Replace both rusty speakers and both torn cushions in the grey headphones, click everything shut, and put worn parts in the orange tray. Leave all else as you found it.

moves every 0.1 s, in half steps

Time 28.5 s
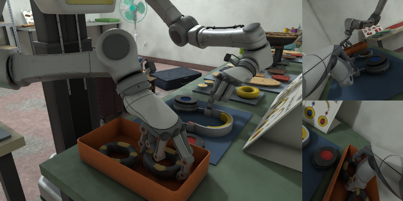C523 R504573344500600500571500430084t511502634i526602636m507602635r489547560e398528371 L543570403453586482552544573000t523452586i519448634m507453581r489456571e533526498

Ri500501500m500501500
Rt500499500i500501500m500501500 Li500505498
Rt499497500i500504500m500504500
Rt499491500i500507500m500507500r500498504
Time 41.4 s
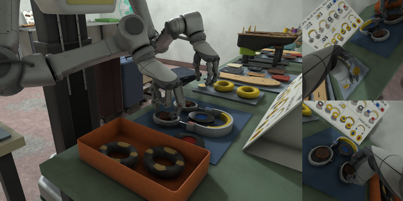C523 R508569393500600500579500438037t514524634i525577635m507577635r489544572e406538383 L549568458500600500446500584042t514478634i526420635m507420636r489457572e500550552

R499512502t500501500m500499500 L499522502i500505500m500505500
R499506502t501504500i500496500m500496500 L499510502t501495500i500507500m500505500
R498506500 Lt501495500i500506500m500506500
Ri500496500m500496500 L498500500t500497499i500503499m500502499r500500499
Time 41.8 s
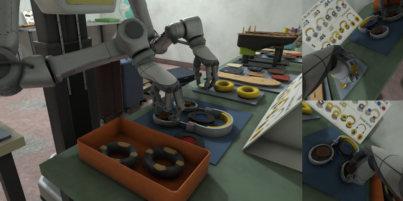C523 R508571393500600500579500438032t515527634i525574635m507575635r489544572e405539384 L549572458500600500447500585032t515474635i526426636m507426636r489457572e499550553

Rt500501500i500501500m500499500 Lt501491497i499504498m500503498r500500498
Rt500508499i500498500m500498499r500500498 Lt501485496i499506498m500505498r500500497
Rt501514497i500496499m500495498r500500497 Lt501484496i499507498m500506498r500500497
Rt501515496i499495499m500494498r500500497 Lt501485497i499508498r500500497
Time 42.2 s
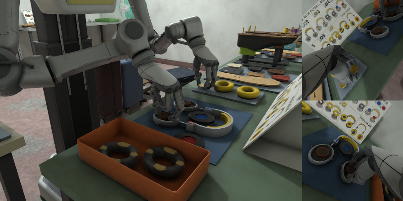C523 R508572393500600500579500438030t515528634i526574635m507574635r489544570e405539384 L549572458500600500447500585029t515472634i526426635m507427635r489456569e499550553

Rt501515496i499493498m500492498r500500497 Lt501486497i499509498m500507498r500500497
R499498502t501514496i499492498r500500497 Lt501486497r500500497
R498486500t501514497r500500497 Lt501486497r500500497
R498470499t501514497r500500497 L500496500t501485496i499508498r500499497
